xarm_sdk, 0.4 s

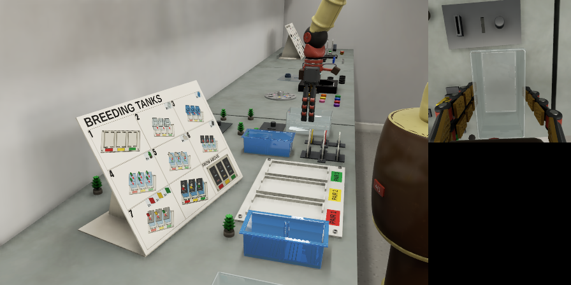R 286 -441 72, 0 0 -100, -37 -93 0, 85. Base. Camera 685 967 479, -3 -94 -34, -100 3 -1
arm.set_servo_cartesian([285.7, -440.6, 72.1, -179.8, 0.0, -21.8])
arm.set_gripper_position(549)
base.move(0.0, 0.0, 0.0)

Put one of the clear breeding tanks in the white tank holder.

arm.set_servo_cartesian([290.4, -427.1, 118.5, -179.8, 0.1, -21.8])
arm.set_gripper_position(500)
